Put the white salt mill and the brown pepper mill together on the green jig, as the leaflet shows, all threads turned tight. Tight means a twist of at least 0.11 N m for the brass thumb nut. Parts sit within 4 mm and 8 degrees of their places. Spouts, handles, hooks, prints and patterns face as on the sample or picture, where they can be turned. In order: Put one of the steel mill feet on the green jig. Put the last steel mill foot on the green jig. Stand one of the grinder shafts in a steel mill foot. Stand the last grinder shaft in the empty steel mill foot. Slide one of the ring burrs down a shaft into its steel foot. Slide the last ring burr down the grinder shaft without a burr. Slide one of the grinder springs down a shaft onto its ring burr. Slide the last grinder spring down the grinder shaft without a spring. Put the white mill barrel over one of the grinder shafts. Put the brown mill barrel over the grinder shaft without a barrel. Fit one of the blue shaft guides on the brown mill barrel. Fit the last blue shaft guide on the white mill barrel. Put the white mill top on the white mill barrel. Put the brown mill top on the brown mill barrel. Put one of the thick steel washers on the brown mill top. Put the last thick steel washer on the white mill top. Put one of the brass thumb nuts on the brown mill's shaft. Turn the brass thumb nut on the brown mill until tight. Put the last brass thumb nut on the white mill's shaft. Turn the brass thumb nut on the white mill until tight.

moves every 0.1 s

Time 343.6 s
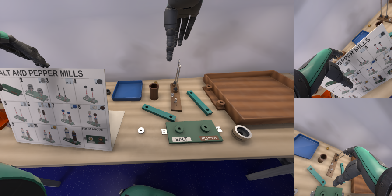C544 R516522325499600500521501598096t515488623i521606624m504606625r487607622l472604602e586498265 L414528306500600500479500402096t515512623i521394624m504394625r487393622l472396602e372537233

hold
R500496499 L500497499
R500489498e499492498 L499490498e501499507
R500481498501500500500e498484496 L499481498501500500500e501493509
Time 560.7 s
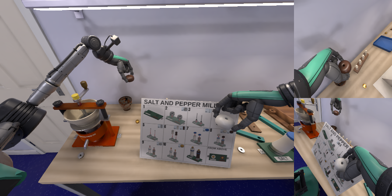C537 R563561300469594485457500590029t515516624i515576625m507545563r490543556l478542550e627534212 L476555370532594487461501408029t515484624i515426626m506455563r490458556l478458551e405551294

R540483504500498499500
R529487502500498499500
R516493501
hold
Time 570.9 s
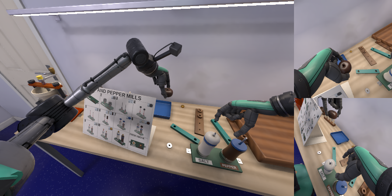C537 R575573305474596489466502594041t515509625i515584626m507544572r490541563l478540556e627536210 L525558336531594487461500408029t515485624i515426625m506455563r490457556l478458551e424554303

R544483513501516492500m500500503 L543511471
R543484513501516492500r500500502 L543512471
R543483514501515491500r500500502l500500502 L542512471
R543483514501515491500 L542512470
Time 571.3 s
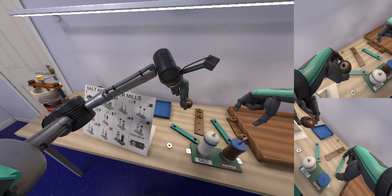C537 R594566311484599495488503599040t515509625i515584626m506544574r490540566l478540558e627534209 L543563323531594487461500408029t515485624i515426625m506455563r490457556l478458551e438557305

R543483514501515491500 L542511470
R543483514501515492500l501499501 L543511470e537500500
R543484513501515492500 L543512471
R540484513501515492500 L542512471
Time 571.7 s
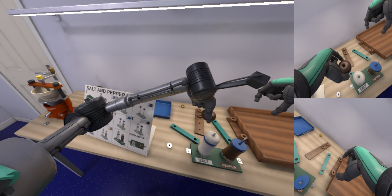C537 R613559317494600499511502599040t515509625i515584626m506544574r490540566l479539560e627534213 L561568310531594487461500408029t515485624i515426625m506455563r490457556l478458551e455557305

R532487511501512493500 L542512471
R523491508501508494500 L540511471e537498491
R512495504501505496500 L533509476e529492494
R503498501 L524506483500500499500e519487497
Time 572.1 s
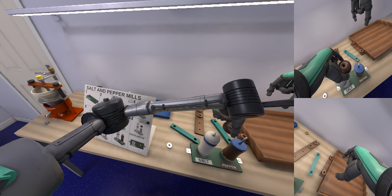C537 R622555320500600500522500597040t515509625i515584626m506544574r490540566l479539560e627533216 L576573299531594487461500408029t515485624i515426626m506455563r490457556l478458551e470556301

R499500500500500500500 L512502491e509491499
hold
R499500500
hold
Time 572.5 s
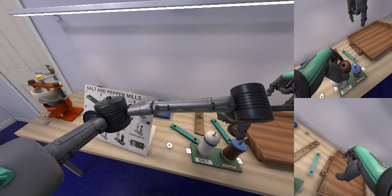C537 R622555320500600500522500598040t515509625i515584626m506544574r490540566l479539560e627534216 L578573298532594487461500408029t515485624i515426626m506455563r490457556l478458551e473553301

L500500500
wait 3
Rt500499500i500501500
Rt500495500i500507500
Rt500487500i500514500
Rt500482499i500518499
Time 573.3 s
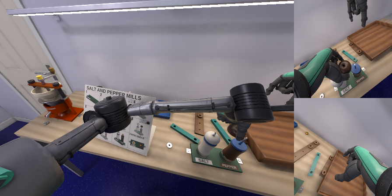C537 R622555320500600500522500598049t515504625i515591626m506544574r490540566l479539560e627534216 L579573298532594487461500408029t515485624i515426625m506455563r490457556l478458551e473554301

Rt500484498i500514498
hold
Rt500496499
hold
hold
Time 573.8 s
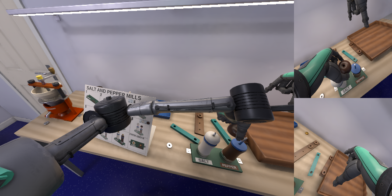C537 R622555320500600500522500598072t515488623i515605624m506544574r490540566l479539560e627534216 L579573298532594487461500408029t515485624i515426625m506455563r490457556l478458551e473554301

L507500497e506491500
L515500494e511484499
L518500493e514481498
L518501493e515482497
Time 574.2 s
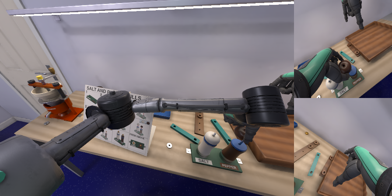C537 R622555320500600500522500598072t515488623i515605624m506544574r490540566l479539560e627534216 L584574296531594487461500408029t515485624i515426625m506455563r490457556l478458551e476548301

L515503495e512486497
L511503496e509490497
L505502498e504495499
hold
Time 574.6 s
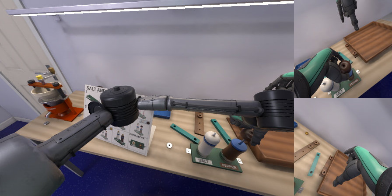C537 R622555320500600500522500598072t515488623i515605624m506544574r490540566l479539560e627533216 L588575294531594487461500408029t515485624i515426625m506455563r490457556l478458551e480543300

hold
L500499500
hold
L500502499
L500504499e499495501
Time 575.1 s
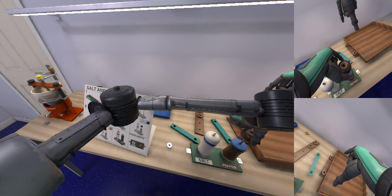C537 R622555320500600500522500598072t515488623i515605624m506544574r490540566l479539560e627533216 L588575294532594487461500408029t515485624i515426625m506455563r490457556l478458551e480544300

L500505500e498492502
L500505500e498492502
L499505500e499494501
L500504500e499495501
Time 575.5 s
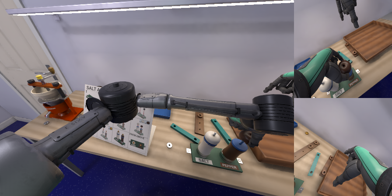C537 R622555320500600500522500598072t515488623i515605624m506544574r490540566l479539560e627533216 L588578294532594487461501408029t515485624i515426626m506455563r490457556l478458551e480541300

L500505500e500498500
L500506500e499501500
L500505500
L499505499
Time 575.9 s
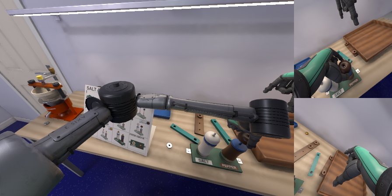C537 R622555320500600500522500598072t515488623i515605624m506544574r490540566l479539560e627534216 L589581294531594487461500408029t515485624i515426626m506455563r490457556l478458551e480541300

L499505499
L500505500
L500505500
L500505499
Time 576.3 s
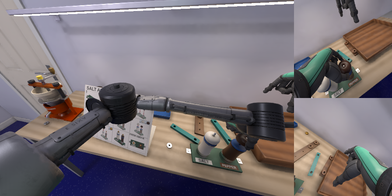C537 R622555320500600500522500598072t515488623i515605624m506544574r490540566l479539560e627534216 L588583294532594487461500408029t515485624i515426626m506455563r490457556l478458551e480542300

L500505499
L500505500
L500505500
L499505500
